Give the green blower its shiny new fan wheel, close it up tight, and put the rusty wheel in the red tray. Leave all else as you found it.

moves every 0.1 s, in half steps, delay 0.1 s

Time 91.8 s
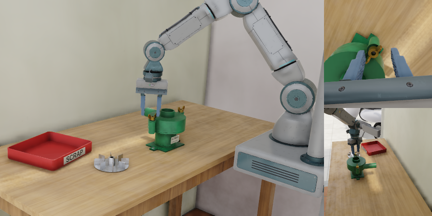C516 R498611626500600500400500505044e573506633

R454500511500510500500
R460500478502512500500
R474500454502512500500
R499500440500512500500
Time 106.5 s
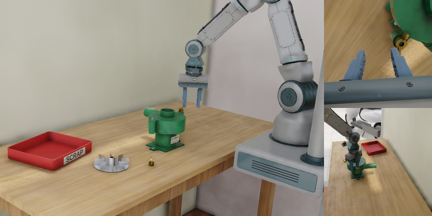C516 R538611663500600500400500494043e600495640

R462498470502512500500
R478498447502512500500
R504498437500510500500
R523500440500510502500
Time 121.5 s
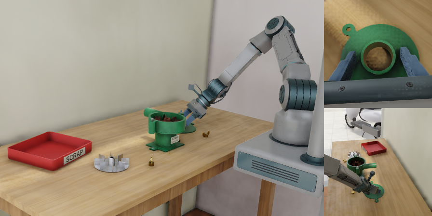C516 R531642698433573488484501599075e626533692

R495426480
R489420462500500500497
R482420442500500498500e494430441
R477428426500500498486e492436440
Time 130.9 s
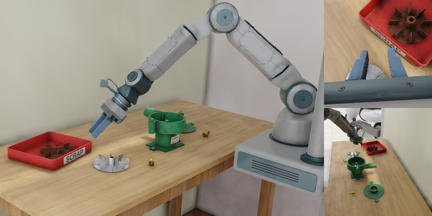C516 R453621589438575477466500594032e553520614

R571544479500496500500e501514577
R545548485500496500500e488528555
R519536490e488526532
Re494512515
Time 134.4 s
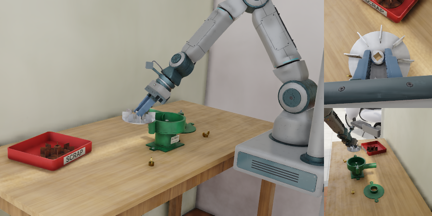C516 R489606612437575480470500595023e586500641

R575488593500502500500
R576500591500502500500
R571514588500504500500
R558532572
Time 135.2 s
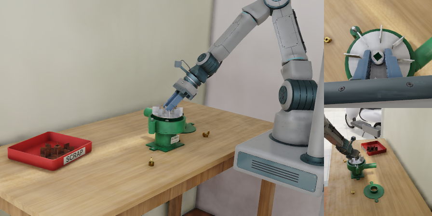C516 R514610641437575482473500596023e612504664

hold
R498516500
R496530499500500498500
R498536500
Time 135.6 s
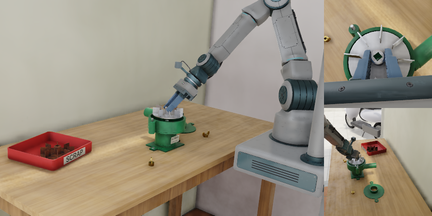C516 R514611641437575482473500596023e611504665

R500528500
R502526499
R500524500
R500524502
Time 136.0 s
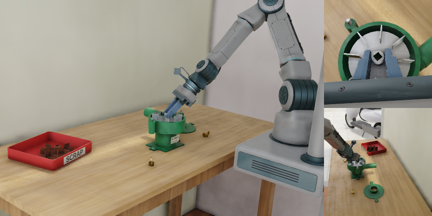C516 R513616641437576482473499596023e609509670

hold
hold
hold
R500518500
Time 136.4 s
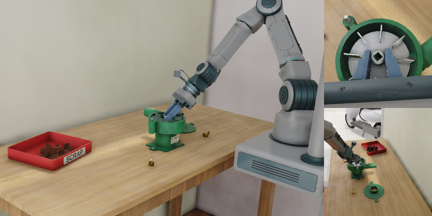C516 R513619641437576482473500596023e608511672

R500528500e484516513
R500534502e482522516
R500532502e483522518
R500528502e486518515
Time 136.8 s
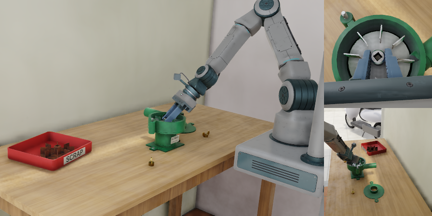C516 R513621641437575482472500596023e607514675

R500526502
R500512502499502496500
R500500502
R500498500
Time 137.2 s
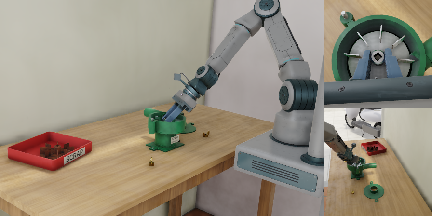C516 R513621641437575482473500596022e607514675

R500496500
hold
hold
R500498502500500500510
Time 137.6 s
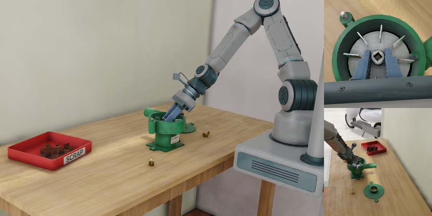C516 R513621641438576482473500596022e606512673

hold
R502498500
hold
R502482499
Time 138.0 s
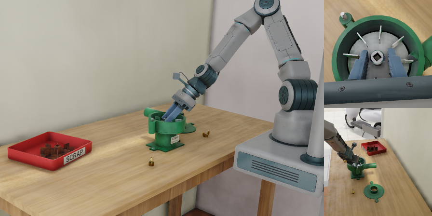C516 R513621641438576483473500596032e606512673

R500448500
R505426514
R513426538500502502500
R521450571500504502503
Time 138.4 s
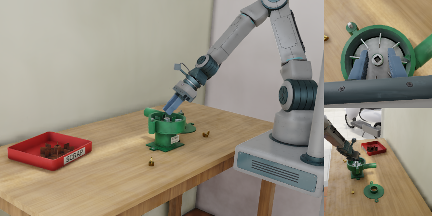C516 R514610643438576483473500596032e610504664

R526474593500504502500
R530496602500504502517
R531512605500506502500
R531522605500506502513
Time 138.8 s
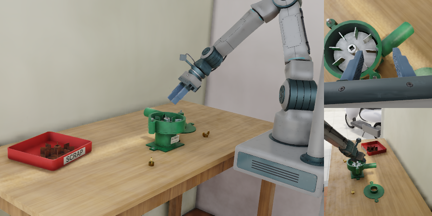C516 R520606661436575484477500597049e621502662

R530530600500506502500
R531538599500506502513
R529546596501504502500
R527558589501504502500
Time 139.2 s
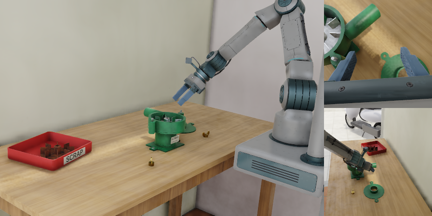C516 R526612682434574487481500598075e627508672

R524570578500506502500
R520576561500506502500
R513574538
R505556520500504500500
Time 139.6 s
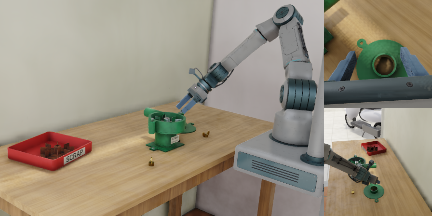C516 R531626696433573488483500599075e631521684

R500528506
hold
R500500500502500500500
hold
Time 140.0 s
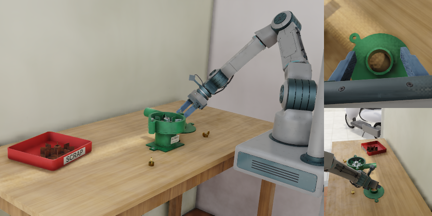C516 R531632698433573489485500599075e631527689

hold
R500514500
R498530501
R498538501
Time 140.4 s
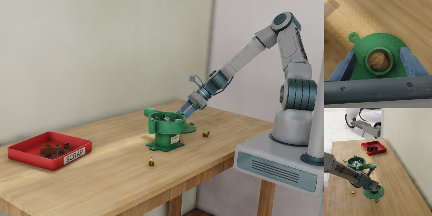C516 R531634698432573490485500599075e631528689

R500534500
R500530498
R500528500
R500518500
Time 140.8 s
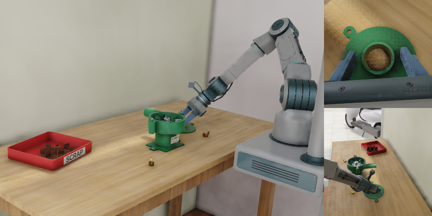C516 R531641698432573490485500599075e631534693

hold
hold
R498500500500500500460
R498500500500500500460
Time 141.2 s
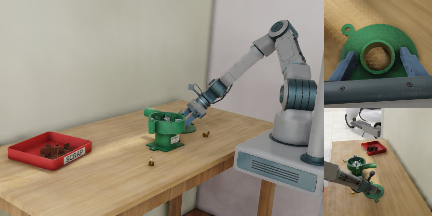C516 R531642698432573490485500599075e631536694

R500500500500500500460
R500500500500500500490
R500500500500500500490
R500500500500500500490
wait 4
R500488500
R500470500
R499436496
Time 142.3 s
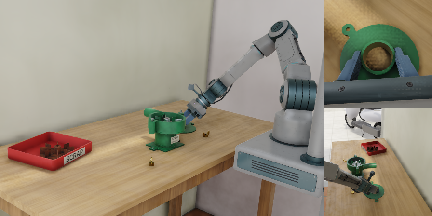C516 R531642698432573490485500599055e631536694

R499406489e506426452
R495390478
R492390467
R485396453
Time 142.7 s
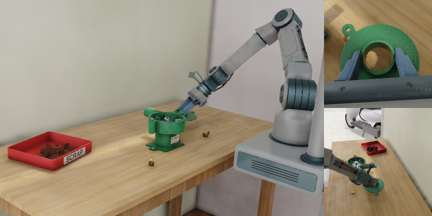C516 R530626696433573490485500599055e631522685

R480404439
R478418424
R474432413
R473446404
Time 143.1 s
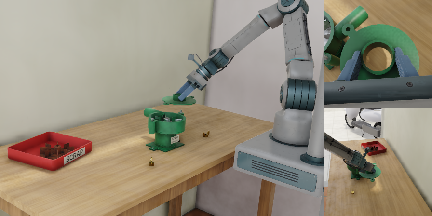C516 R526606684433573490485500599055e630506669

R470460398
R469476393
R467490393
R469508393
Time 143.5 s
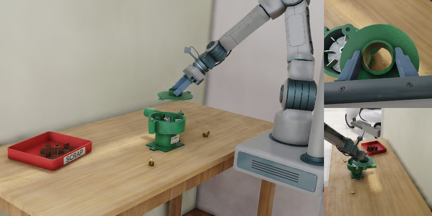C516 R520598664433573490485499599055e626498658

R472524398498498500500
R479540420
R486548449e458540553
R495534478e475532541
